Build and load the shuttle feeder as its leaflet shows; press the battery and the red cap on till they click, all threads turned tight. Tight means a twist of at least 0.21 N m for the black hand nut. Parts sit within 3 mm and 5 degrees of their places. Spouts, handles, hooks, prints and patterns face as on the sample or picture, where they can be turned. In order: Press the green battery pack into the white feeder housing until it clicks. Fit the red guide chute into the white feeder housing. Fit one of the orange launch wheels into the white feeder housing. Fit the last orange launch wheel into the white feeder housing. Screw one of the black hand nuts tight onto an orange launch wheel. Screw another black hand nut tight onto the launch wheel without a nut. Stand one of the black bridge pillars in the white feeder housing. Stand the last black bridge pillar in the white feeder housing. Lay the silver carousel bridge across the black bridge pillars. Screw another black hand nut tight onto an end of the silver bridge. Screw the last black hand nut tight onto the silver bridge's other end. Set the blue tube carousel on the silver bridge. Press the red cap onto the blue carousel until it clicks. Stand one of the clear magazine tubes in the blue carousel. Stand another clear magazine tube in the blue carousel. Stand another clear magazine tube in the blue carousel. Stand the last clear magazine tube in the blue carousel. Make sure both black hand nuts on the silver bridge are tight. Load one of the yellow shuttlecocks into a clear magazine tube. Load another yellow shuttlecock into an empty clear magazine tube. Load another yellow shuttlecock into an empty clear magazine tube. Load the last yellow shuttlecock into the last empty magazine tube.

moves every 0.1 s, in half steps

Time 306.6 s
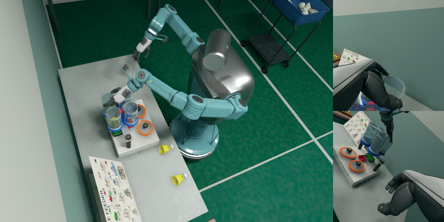C559 R493763500500600501424501435042t515518625i521576625m504575625e529739582 L456751413433572521529500596047t515496624i515412625m506456574e557717389

L500506506496500499500t500493500i500508500m500500497
L494502508494500496500t500490500i500511500
L484498504496500489500m500500497
L483498495504500488500t500488500i501512500m500500497e486520515
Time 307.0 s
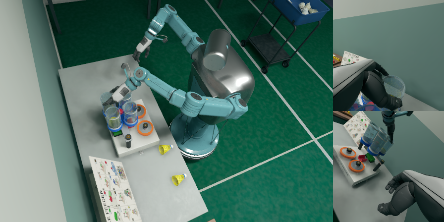C559 R493763500500600501424501435042t515518625i521576625m504575625e529739582 L454751414438576518529501596045t515495624i515414625m506456571e555718393

Re503496501 L494502483515500495500i501511500m500500497e494528479
L508504476519500506500m500500497e507520449
L522504484513498519500m500500497
L528506501500498523500
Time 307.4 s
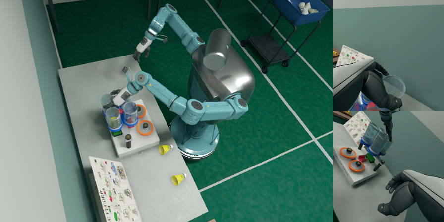C559 R493763500500600501424501435042t515518625i521576625m504575625e530738582 L457752411432569525529494596045t515494624i516414625m506456567e557722385

L522506520485500518500m500500497
L508504529477500506500
L489502527478500491500m500500497
L478502516489500483500e479510548
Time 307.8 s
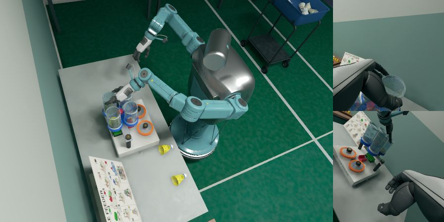C559 R493763500500600501424501435042t515518625i521576625m504575625e530738582 L457752416432571515529508595044t516494624i516413625m506456564e556720388

L480504497505500483500e484526521
L488506485513500489500e490528497
L502508487511500500500e501518478
L509510495505500507500e503516473
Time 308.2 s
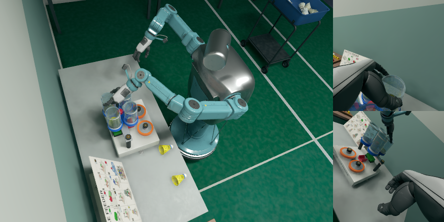C559 R493763500500600501424501435042t515518625i521576625m504575625e529739582 L456752414436574520529500596044t516494624i516413625m506456563e554725388

L506506498502500506500
hold
L500506500
hold
L500504500t499494500i500506500m500499500
L500502500t500499500i500501500m500499500
L500500500t500501500i500499500m500501500
L500498500t500502500i500499500m500501500
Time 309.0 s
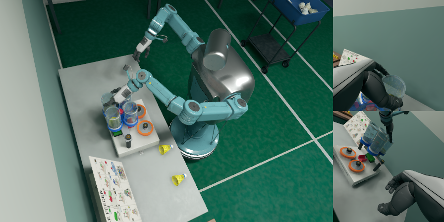C559 R493763500500600501424501435042t515518625i521576625m504575625e530739582 L456752414434572520529500596046t517495624i516412625m506455563e555726386

L500488500t500502500i500498500
L500470500t500503500i500497500
L505446496499498496500t500506500i500494500m500500504
L517426488499494490500t499505500i499495500m500500506
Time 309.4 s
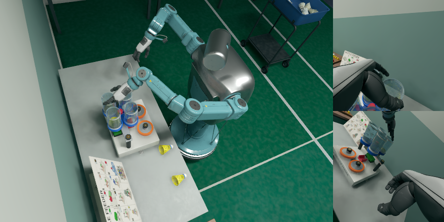C559 R493763500500600501424501435042t515518625i521576625m504575625e530739582 L457746413434573519529500596051t516499624i516408625m506456564e555723388

L537426474498490484500t499497500i499503500m500500510
L561446457497488480500t499491500i499510500m500500506e526454482
L579472442498486477500t499496500i499503500m500500505e534460458
L585496435498486475500t500497500i500502500
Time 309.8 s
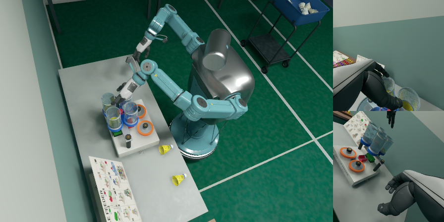C559 R493763500500600501424501435042t515518625i521576625m504575625e529739582 L469735404444582513520498598045t515495625i515413626m506457573e560714384

L588510437499488475500t500501500i500497500
L588522437500488477500t500501500
L585530435500486477500e544494440
L583538436499486475500e550480450
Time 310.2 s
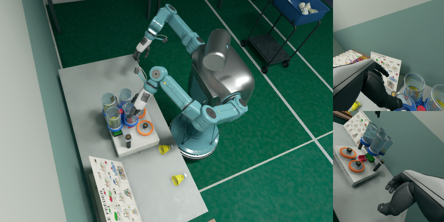C559 R493763500500600501424501435042t515518625i521576625m504575625e530739582 L488739391457590508511496599047t515496625i515410626m506457574e569712371

L582540439501486474500e557470458
L582544439504486475500e556474461
L580546437504486475500e555480463
L578548440504486475500e551490465
